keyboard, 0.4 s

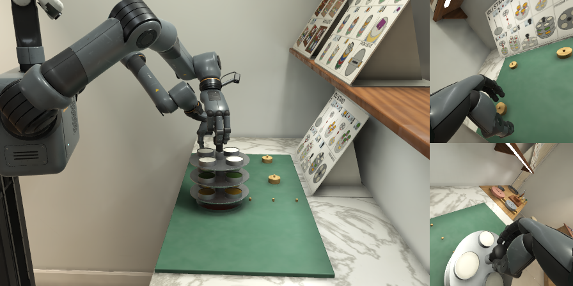R 16 344 1125, 1 100 -1, 18 -1 -98, 31, tips 15 22 123, 26 69 123, 6 70 124, -14 42 57. L -18 459 1419, 0 100 0, -77 0 -63, 56, tips 17 -10 124, 27 -82 125, 6 -83 124, -13 -41 66. Base. Camera 561, 0 31 95, 100 0 0

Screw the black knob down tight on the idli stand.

R> q33 z6 thumb 0 -3 0 index 0 3 1 middle 0 3 0
